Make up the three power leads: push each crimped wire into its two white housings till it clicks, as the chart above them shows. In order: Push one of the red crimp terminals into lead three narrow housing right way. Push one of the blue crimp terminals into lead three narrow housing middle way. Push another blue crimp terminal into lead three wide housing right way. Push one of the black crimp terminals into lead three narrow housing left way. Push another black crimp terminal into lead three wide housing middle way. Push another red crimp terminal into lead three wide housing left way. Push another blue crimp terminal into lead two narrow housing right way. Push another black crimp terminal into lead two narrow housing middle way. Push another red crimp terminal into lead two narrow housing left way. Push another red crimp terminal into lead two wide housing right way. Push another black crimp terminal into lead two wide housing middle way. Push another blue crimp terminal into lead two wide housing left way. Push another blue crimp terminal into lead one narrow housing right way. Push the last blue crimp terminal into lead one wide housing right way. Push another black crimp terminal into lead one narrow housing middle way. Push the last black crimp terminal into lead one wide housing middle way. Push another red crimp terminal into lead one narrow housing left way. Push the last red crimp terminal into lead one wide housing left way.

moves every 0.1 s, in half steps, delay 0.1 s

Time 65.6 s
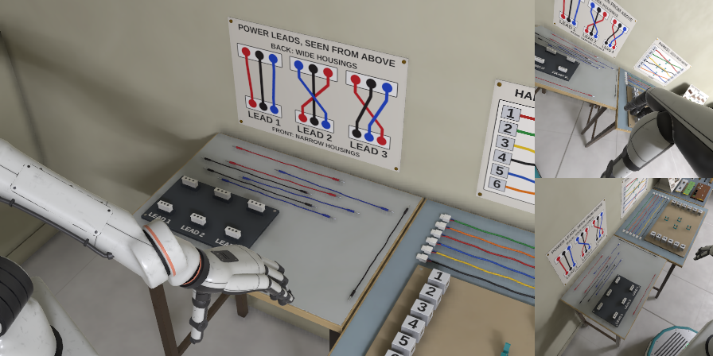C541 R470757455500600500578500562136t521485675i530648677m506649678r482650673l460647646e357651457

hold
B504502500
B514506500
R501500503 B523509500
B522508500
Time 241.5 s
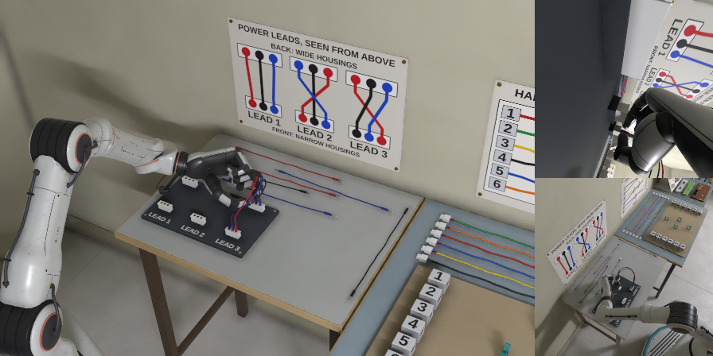C541 R475806585566538435571496570005t524548655i525586656m509563595r486559583l469557576e387711526

R486482512504498505500i500498500m500499508l501500503
R481474519509496512500m500497506r500501505l501500502
R484470523517490526500m500498506r500500503l500500502
R487474525524486542500m500500503r500500503l500500502
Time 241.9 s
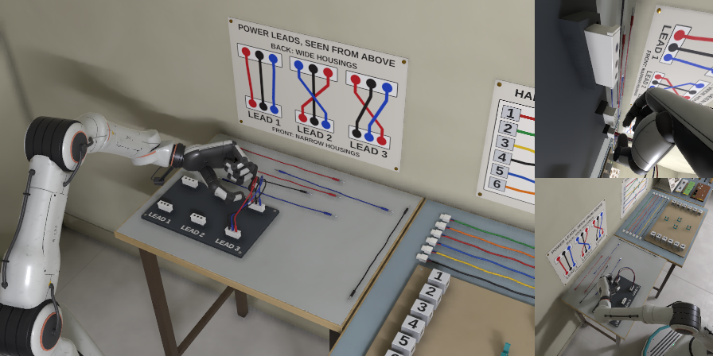C541 R472803589565545439569498572005t524547654i525587657m509561603r486558591l470556581e386709524

R492478521528484547500i500499500r500500502l500500503
R496480523530484548500
R495484520530484548500
R498484520529484545500
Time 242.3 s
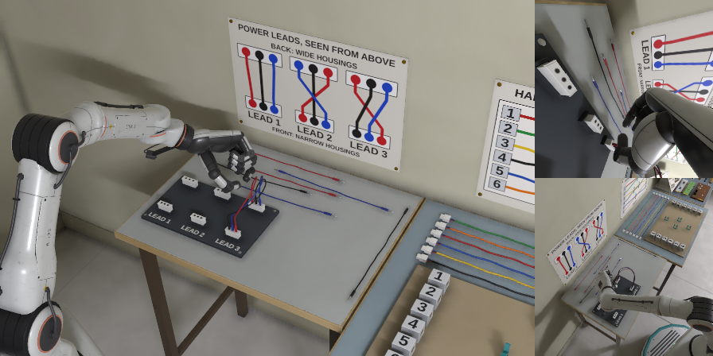C541 R470801595551574456560506580005t524548654i525586657m509561605r486558593l469556584e386698512

R500486516527486540500l501499501
R501488514523490535500
R502490513522490534500
R502492513521490531500
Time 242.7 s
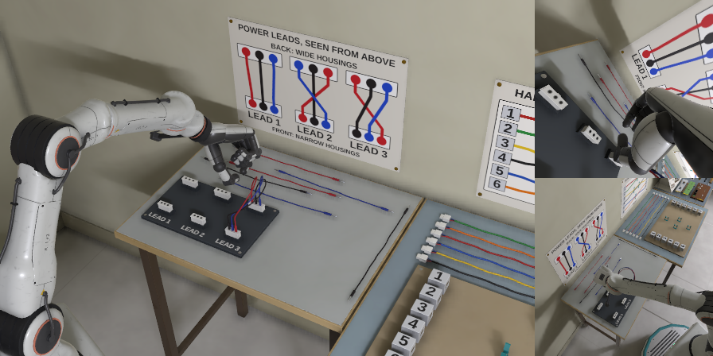C541 R468799600531591474550508586005t524548654i525586657m509561605r486558593l470555585e390694503

R503492511519490530500
R500494512519492530500
R501494514519492530500
R502494515520490533500
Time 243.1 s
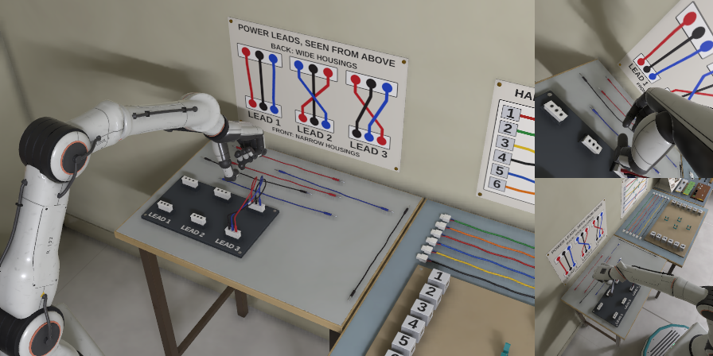C541 R467799604511599488542506590005t524548654i525586657m509561605r486558593l470555585e394695501

R502492520522488534500
R501492526522488534500
R499490537519492530500
R498490538516494524500
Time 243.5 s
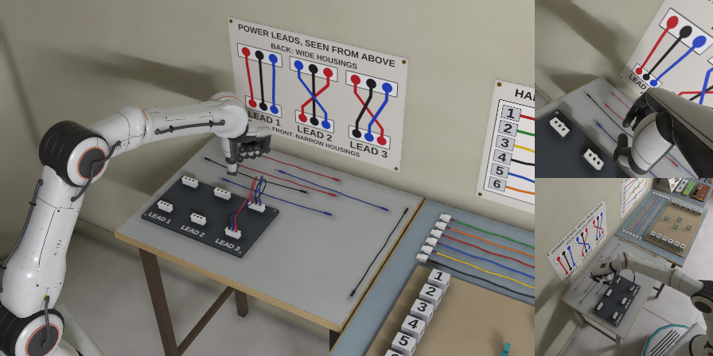C541 R466797611489599501533503594005t524548654i525586657m509561605r486558593l470555585e402698502

R498492522
hold
R499498497
R499500497502500501500
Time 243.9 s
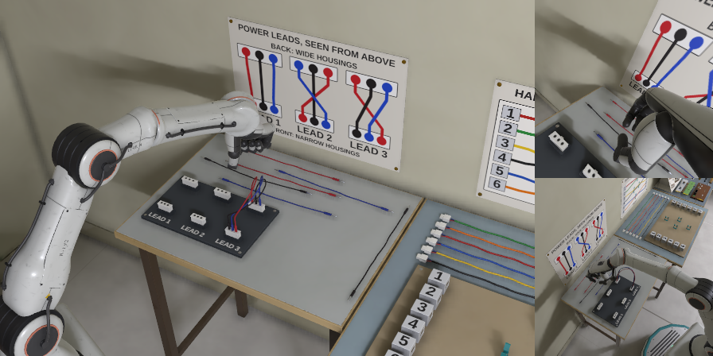C541 R465796615481598506531500595005t524548654i525586657m509561605r486558593l470555585e406702505

hold
hold
hold
R487522502499500509500
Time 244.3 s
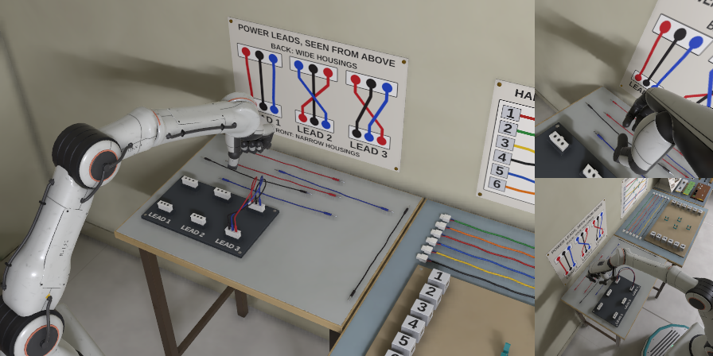C541 R465796615481598506531500595005t524548654i525586657m509561605r486558593l470555585e406702505

R474544508498500520500
R469558509498500527500
R472556509501502526500
R477554507500502519500
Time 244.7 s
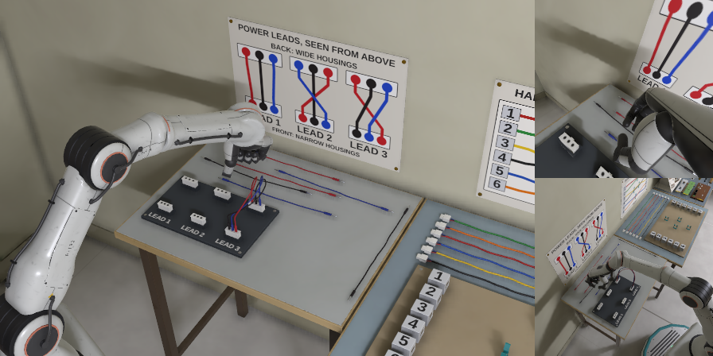C541 R459806617467594505531506595005t524548654i525586657m509561605r486558593l470555585e409707509

R484548504
R490538501501500503500
R497528498
R499516497
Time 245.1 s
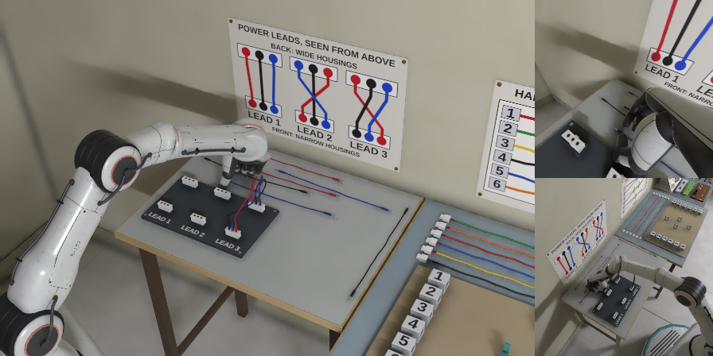C541 R456816618460592505530508595005t524548654i525586657m509561605r486558593l470555585e413712512

R499508497
R499504497
R499504497
hold
hold
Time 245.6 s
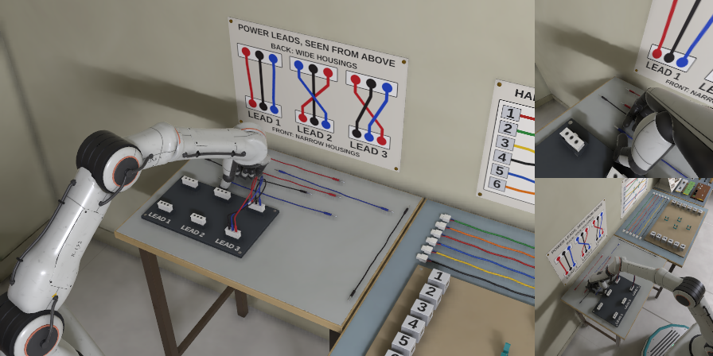C541 R456818619461592505531508595004t524547654i525585656m509561605r486558593l470555585e413712513

Rt501500500
Ri500500501
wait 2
Rt500505500i500496500
R499502497
Ri500496500
R499500497t499503500i500496501
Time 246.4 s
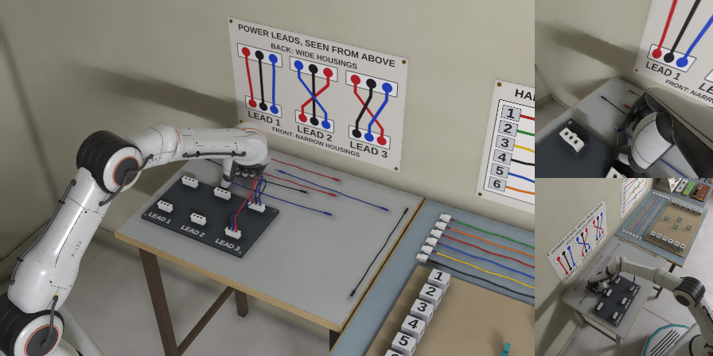C541 R456818619461592505531508595000t525551654i526582656m509561605r486558593l470555585e413712513

Rt499503500i500496500
Rt500503500i501495500
R498500496t500504500i500495500
Rt500504500i500496500
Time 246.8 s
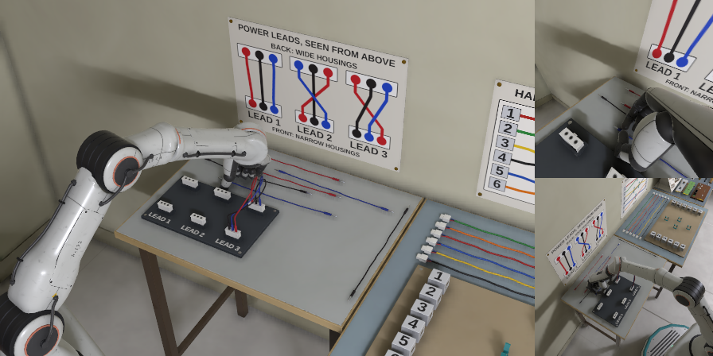C541 R456818619461592505531508595000t524555655i526578656m509561605r486558593l470555585e413713513

Rt500500499i500500499
Rt501502498i501497498m500500498r500500498l500501498
Rt501503497i501496497m500499495r500500496l501500496
Rt501505498i501495498r500500496l501501496
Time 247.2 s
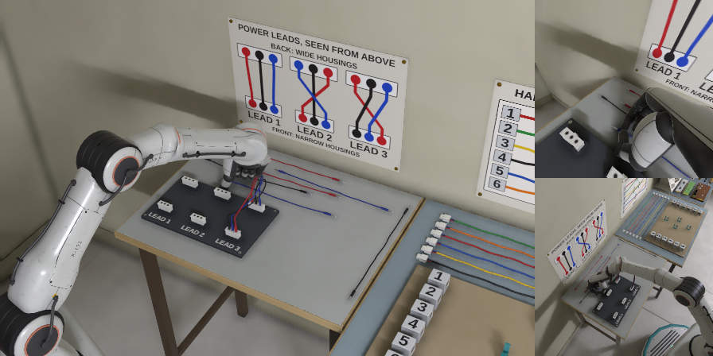C541 R456818618461592505531508595000t524556654i527576656m509562604r486558592l470556584e413712513

Rt500503499i500497499m500500495r500500496l501501496
R499488497t501505498i501496498m500500495r500500496l501501496
R499474497504500498500i501495498r500501496
R501454498507502497500t501506497m500500496r500501496l500501497
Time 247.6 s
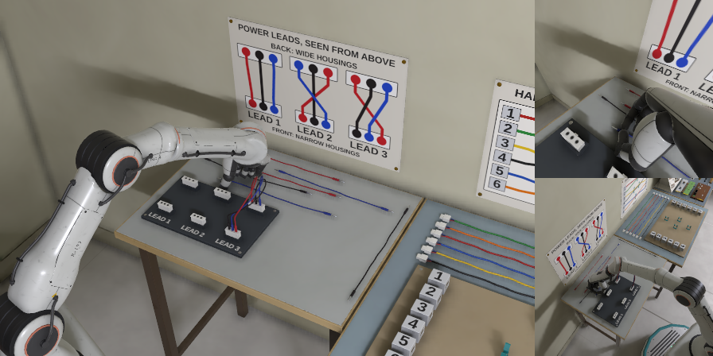C541 R456816618461592505531508595000t525556654i527576656m509561597r486557587l470557578e413712513

R505438499508506498500m500500496r499501496l500501497
R510418499511514502500i501494497m500500496r499501496l500501497
R515406498514524508500m500501496r499501497l500501497
R520394498517532515500t501507497r500502497
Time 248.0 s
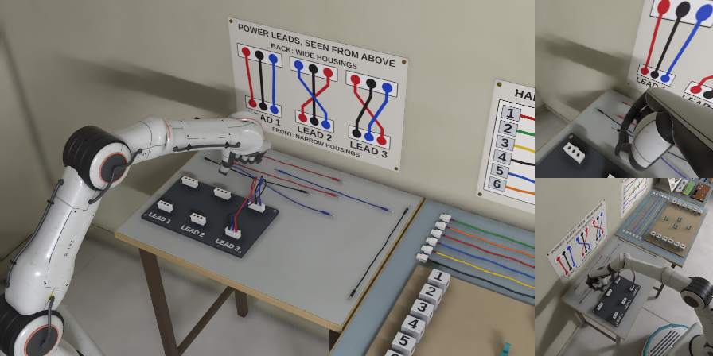C541 R457802619462591515539501592000t525556654i527576656m509561592r486558582l469558574e409706508

R526384499521540520500m500502498l500501498
R528376500525546524500t501508496i501492496m500502499r500502498
R529376499529548529500t501510496i501491495
R526378499530546532500t501511495i501489494
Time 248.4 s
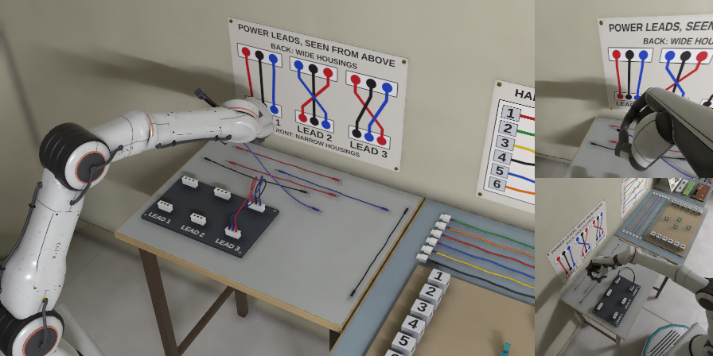C541 R463776621457579543566495575000t525556654i527576657m509564589r486561579l469559572e403697498

R528380500530542532500t502512494i502488493
R527378502529538529500t503513493i503487492
R527382502530532525500
R537392508526524515500
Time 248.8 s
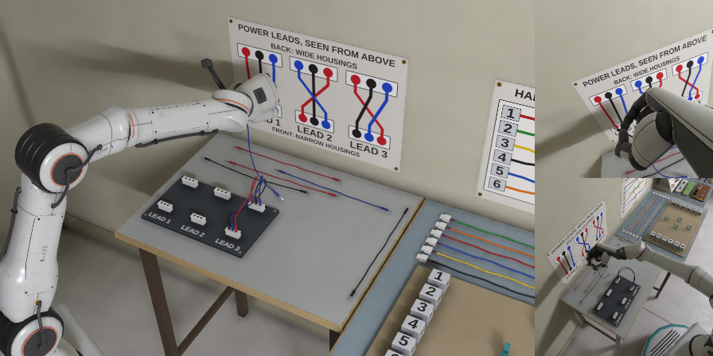C541 R469748623459556572587499550000t525556655i528575657m509564589r486561579l469559572e396691490

R558406516522518506500
R560462505512512503500
R545540480499508506500
R515588455487498502500
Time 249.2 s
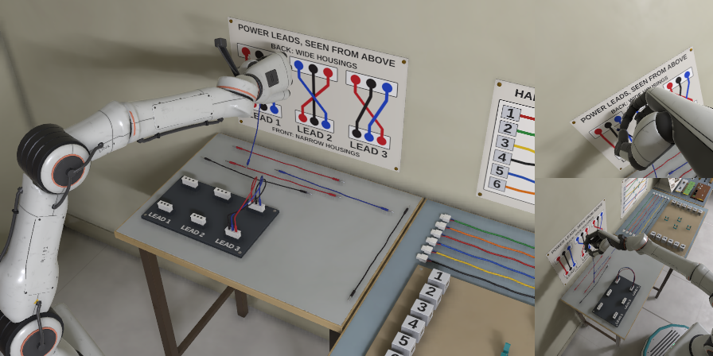C541 R481734625466545582592499539000t526556655i529575657m509564589r486561579l469559572e397691489

R487594436481480493500t501512493i500489493m500500499
R471588424475462483500t501513493i500488493
R464584425475450476500i500488492
R458580430473444475500
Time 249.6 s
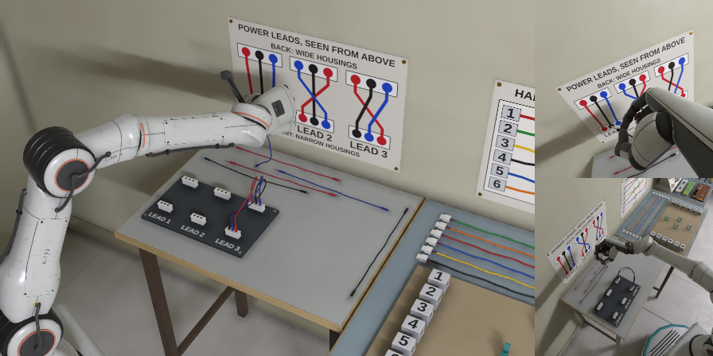C541 R478755611456559567584499555000t525556655i528575657m509564589r486561579l469559572e400691487

R455572438468444479500
R458556449460450481500
R465540465450462482500
R468530476442472479500
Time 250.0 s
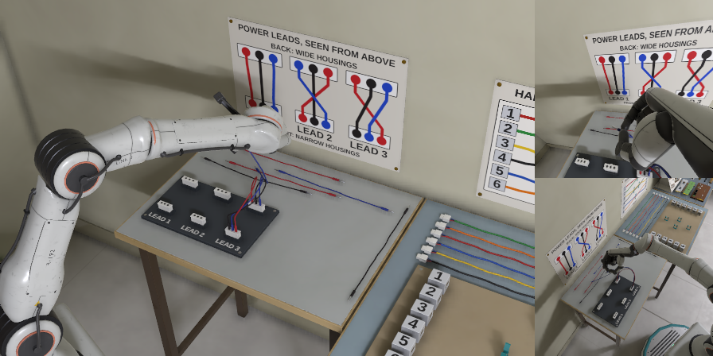C541 R468771597449580532558506581000t524556655i526576657m509564589r486561579l469559572e404693488

R469524482440484476500
R468522483441492470500
R468520483443498463500
R470520484446500458500
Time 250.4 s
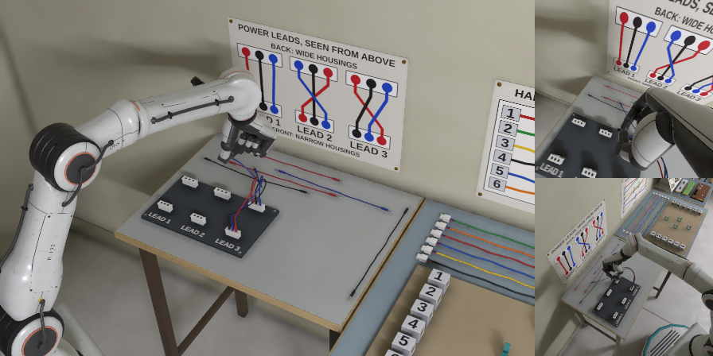C541 R462778590464593490555530578000t524556655i526576657m509564589r486561579l469559572e400694494

R469518486449502453500
R466520487452502448500
R466522487455498443500
R467524485462494440500
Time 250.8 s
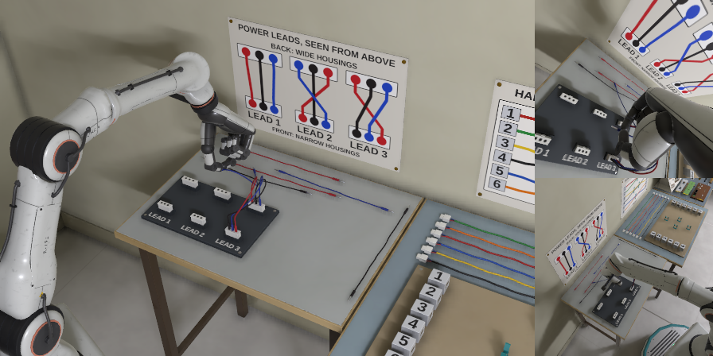C541 R457783585495590457569534564000t524556655i526576657m509564589r486561579l469559572e391693499

R465524484467488438500
R465524481473480437500
R466526482476474439500
R464532478479468441500
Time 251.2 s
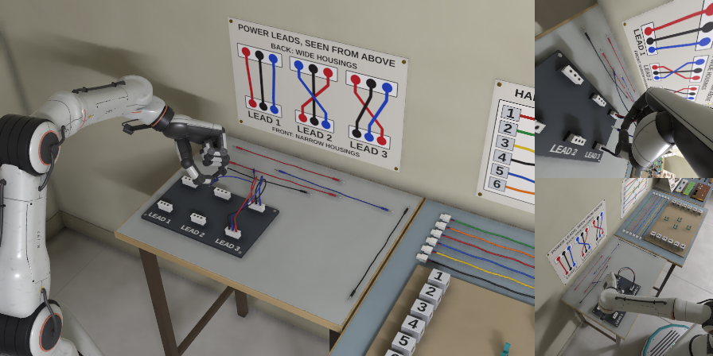C541 R452787581538571441574515566000t524556655i526576657m509564589r486561579l469559572e381692502

R462536475483462443500
R459538471485458451500
R458540473486464468500
R466534475489476484500
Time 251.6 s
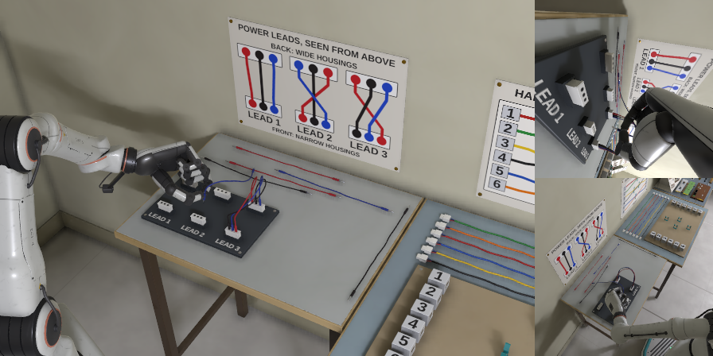C541 R446794576575543451555498583000t524556655i526576657m509564589r486561579l469559572e373691503

R485518486492490493500
hold
R500500500499500502500
Rt502509496i502491495
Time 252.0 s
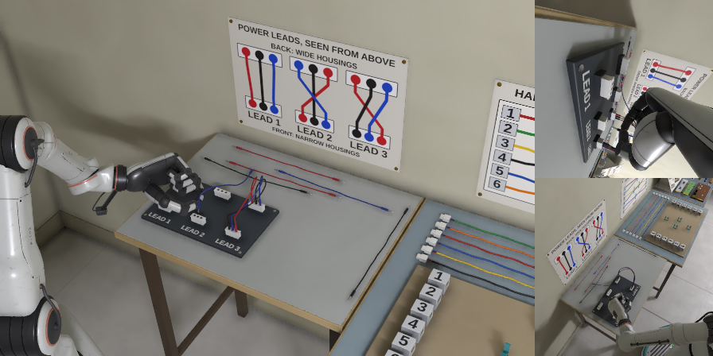C541 R443797574581537455549500587000t524556655i526576657m509564589r486561579l469559572e371692503

Rt501505497i501494496
hold
hold
Ri501494497
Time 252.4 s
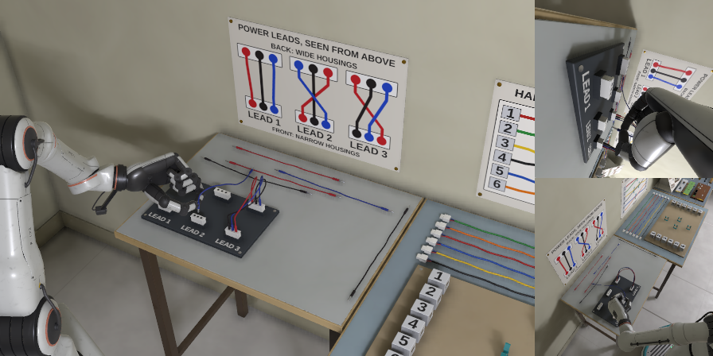C541 R443797574581538455549500587000t524556654i526576656m509564589r486561579l469559572e371691503

hold
hold
hold
R501502494498500496500
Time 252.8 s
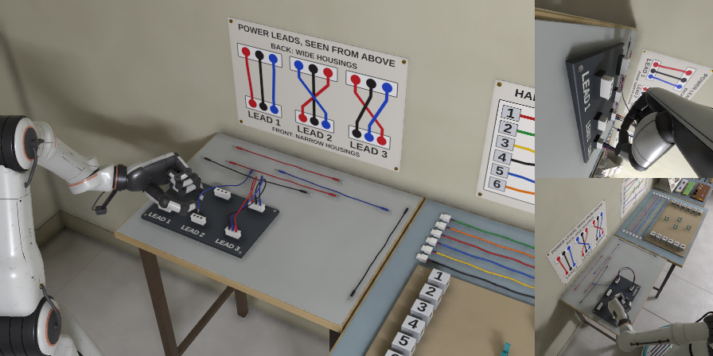C541 R443797574581538455549500587000t524556654i526576656m509564589r486561579l469559572e371691503

R502506492495500492500
R504508493t501506497
R504506493
R501506494
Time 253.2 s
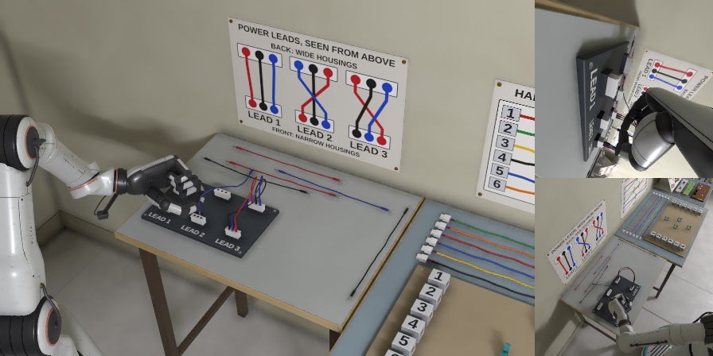C541 R444798573582534454549500587000t524556654i526576656m509564589r486561579l469559572e371693505

R500506496
R501504498
R501504498
hold
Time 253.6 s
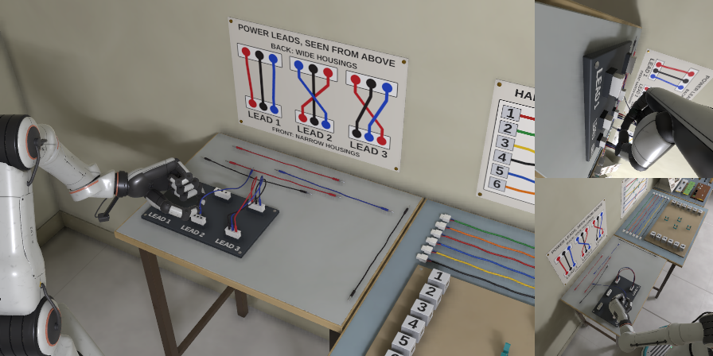C541 R444800572582534454549500587000t524556655i526576656m509564589r486561579l469559572e372693506

R499502497
R499504497
R500504500
R501498498t502507497i501493496
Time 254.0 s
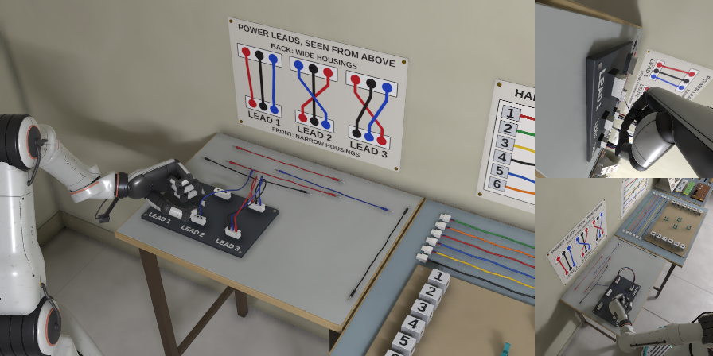C541 R444801572582534454549500587000t524556654i526576657m509564589r486561579l469559572e372693507

Rt503508496i502492495
hold
hold
hold
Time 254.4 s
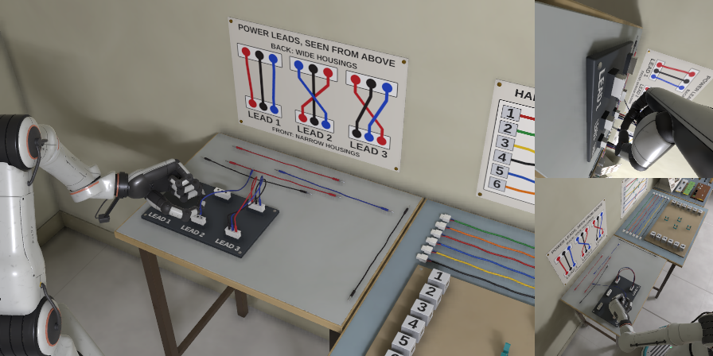C541 R444801572582534454549500587000t524556654i527576656m509564589r486561579l469559572e372693507

hold
Rt501506498i500494497
R498500499
R497500498
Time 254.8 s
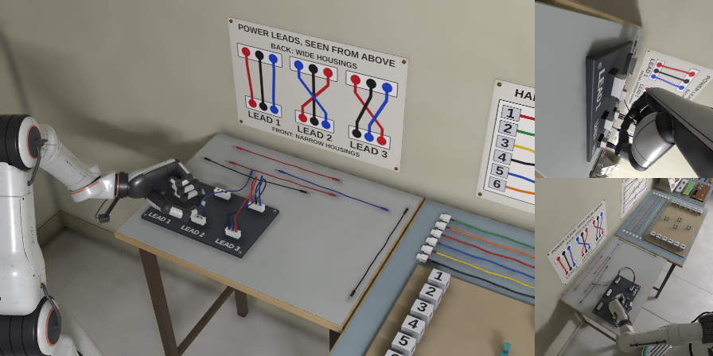C541 R444801572582534454549500587000t524556655i526576657m509564589r486561579l469559572e372693507

R497498498t502506497i501494496
R495500497
R494500499
hold
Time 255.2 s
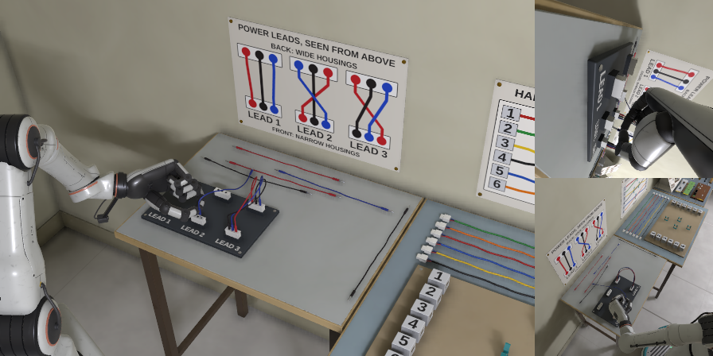C541 R443801572582534454549500587000t524556655i526576657m509564589r486561579l469559572e371693507

R497498498
R499500497
R501500498
R504498498
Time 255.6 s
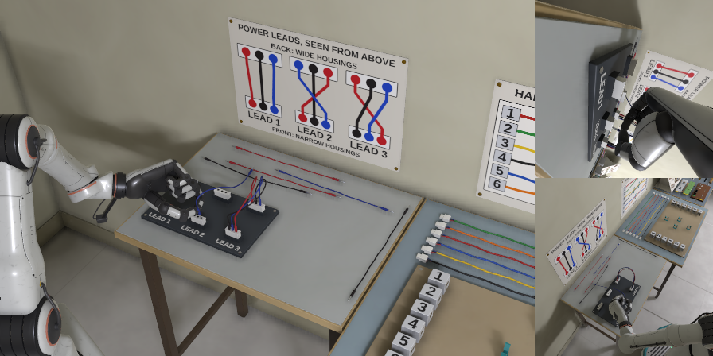C541 R443801572582534454549500587000t525556655i526576657m509564589r486561579l469559572e371693507

R505498499
R505498499
R503500499
hold
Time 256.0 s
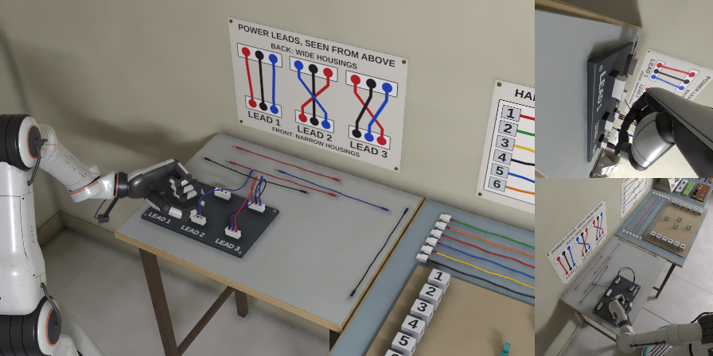C541 R443801573582534454549500587000t525556655i526576656m509564589r486561579l469559572e371694507

hold
hold
hold
R501500498t501508496i502491495m500500501r499500500
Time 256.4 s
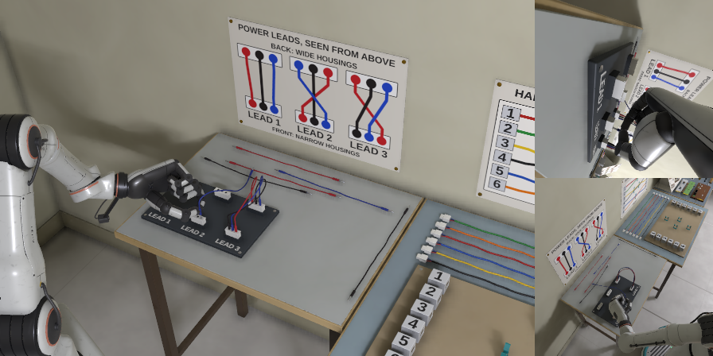C541 R443801573582534454549500587000t525556655i526576656m509564589r486561579l469559572e371694507

Rt501510495i502490494
R499502497
Rr500501500
Rt502511494i503488493
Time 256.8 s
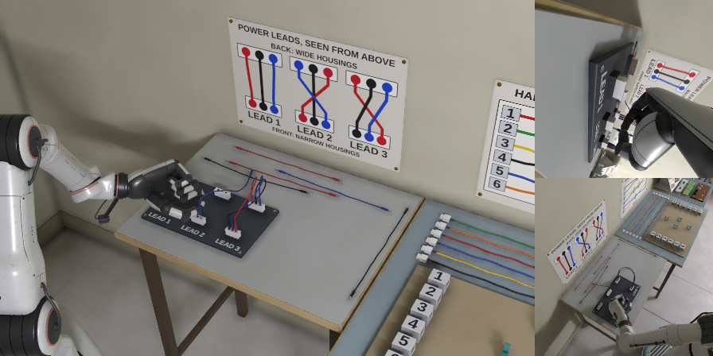C541 R443801573582534454549500587000t525556655i526576656m509564589r485561579l469559572e371694507

R501500498t502514493i503486492
Rt502516491i503484490
R499502497t502518490i501482488
Rt504520488i502480486
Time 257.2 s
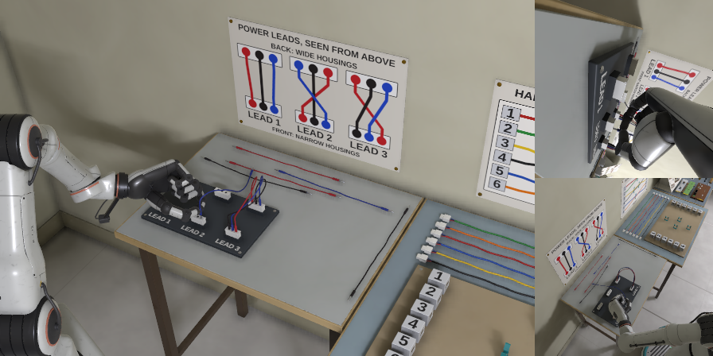C541 R444802573582534454549500587000t524557655i527576657m509564589r486561579l469559572e372694508

Rt504516491i503483489m500501499r500501499
Rt504512494i503487492m500501497r500501498l500501499
Rt503511495i502488493m500500498
Rt503513493i501486491r499500500
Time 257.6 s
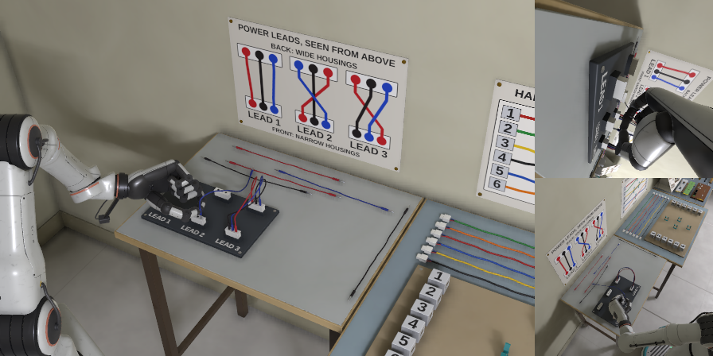C541 R444802573582534454549500587000t524557655i529576657m509565587r486562578l468560571e372694508

Rt503517491i501483489m500500501l501499501
Rt504519489i501480487r500500501
R500502493t504520488i499478485m500500501
R500500496t506521487i503477484
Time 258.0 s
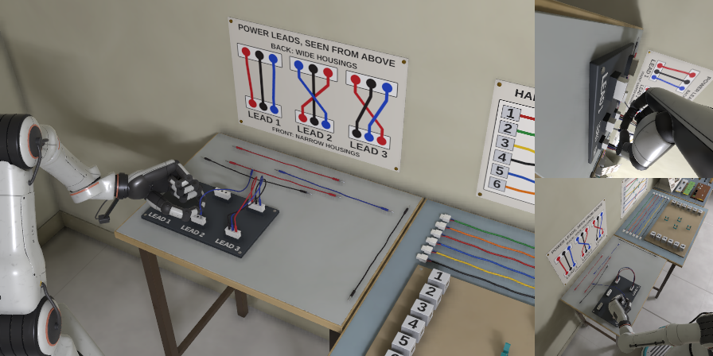C541 R443802573582534454549500587000t522557655i527576657m509565588r486561579l468559572e371694508

Rt507520488i504479486
Rt506516491i503483489r500500499
Rt506512493i503486491m500500499l500501499
Rt505509495i502489493
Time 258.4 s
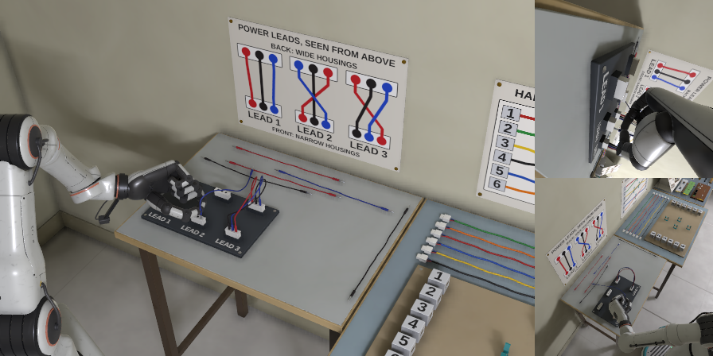C541 R444802573582534454549500587000t523557655i527576657m509564588r486561579l469559572e372694508

Rt504510495i499487492m499500500l501500500
Rt504514492i497483488m500500501
Rt505516491
R500500500t504513493i503486491
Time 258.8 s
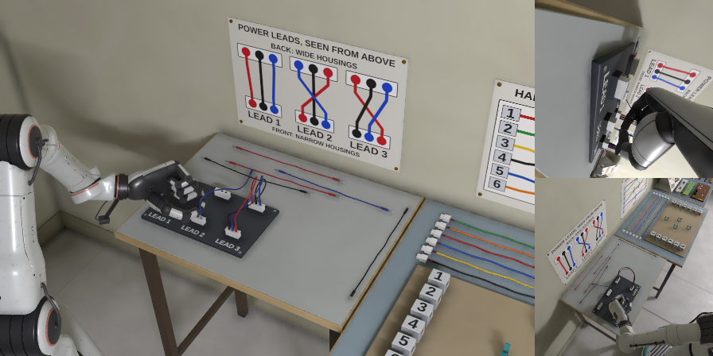C541 R444802572582534454549500587000t524557655i526576657m509564588r486561579l469560571e372694508

Rt503509495i502490493
Rt503511495i502488493
R498500499t504513493i503486491
Rt504515492i503484490r499500500
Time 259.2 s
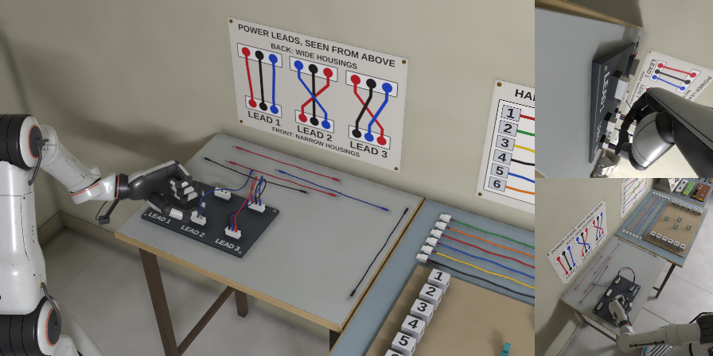C541 R444802573582534454549500587000t524557655i526576657m509564588r486561579l469560571e372694508

Rt505518490i504482488
Rt505520488i504480486
R499502497t505522487i504478484
R500502500503500499500i505478484
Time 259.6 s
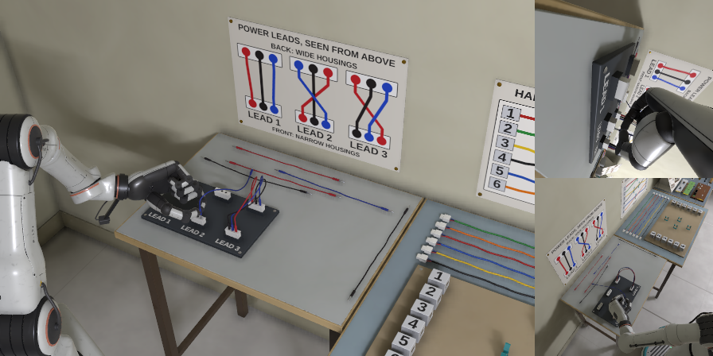C541 R443802573582534454549500587000t524557655i526576657m509564588r485561579l469560572e372694508

R500502500
R498504499504500498500i505478485
R498504496
R499504495503502499500
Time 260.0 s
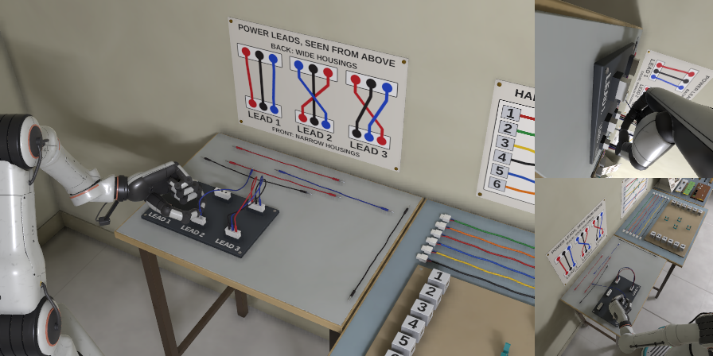C541 R443803573582534455549498587000t524557655i526576657m509564588r485561579l469560572e371694509

R499504495503502499500
R499506497503500499500
R498506499503500499500
R498504499
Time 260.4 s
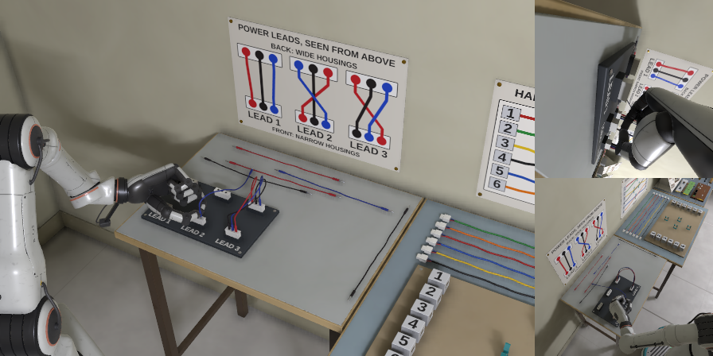C541 R443804572582534455549496587000t524557655i526576657m509564588r485561579l469560572e371695509

hold
R499506497
R499506495
R497508493
